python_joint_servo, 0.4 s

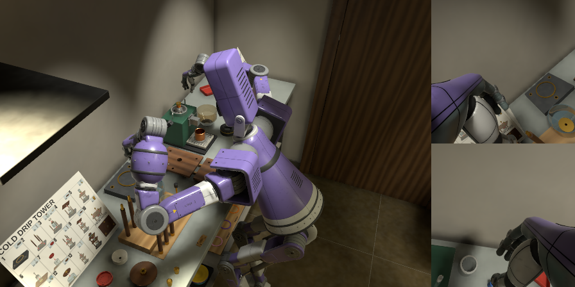R joints 136 71 -101 80 71 -65 41, 591 -495 224, 0 0 -100, 89 -46 0, 29, tips 15 25 125, 24 69 125, 6 70 125, -10 40 66. L joints 108 59 -24 125 85 -115 44, 418 250 384, 0 0 -100, -99 15 0, 43, tips 15 -18 124, 24 -75 126, 6 -76 125, -10 -40 66. Torso joints 367. Base. Camera -245 1096 1313, 30 -71 -64, -92 -40 1
right.servo_j([2.371, 1.237, -1.764, 1.400, 1.245, -1.128, 0.708])
right.gripper.move(0.029)
right.move_thumb(0.015, 0.025, 0.125)
right.move_index(0.024, 0.069, 0.125)
right.move_middle(0.006, 0.070, 0.125)
right.move_ring(-0.010, 0.040, 0.066)
left.servo_j([1.884, 1.036, -0.420, 2.179, 1.480, -2.007, 0.772])
left.gripper.move(0.043)
left.move_thumb(0.015, -0.018, 0.124)
left.move_index(0.024, -0.075, 0.126)
left.move_middle(0.006, -0.076, 0.125)
left.move_ring(-0.010, -0.040, 0.066)
torso.move(0.367)
base.move(0.000, 0.000, 0.000)

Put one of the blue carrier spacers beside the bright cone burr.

right.servo_j([2.154, 1.217, -1.739, 1.097, 1.486, -0.830, 0.259])
right.move_index(0.024, 0.070, 0.126)
right.move_ring(-0.010, 0.040, 0.065)
left.servo_j([1.885, 1.036, -0.421, 2.179, 1.480, -2.008, 0.772])
left.gripper.move(0.042)
left.move_thumb(0.015, -0.019, 0.124)
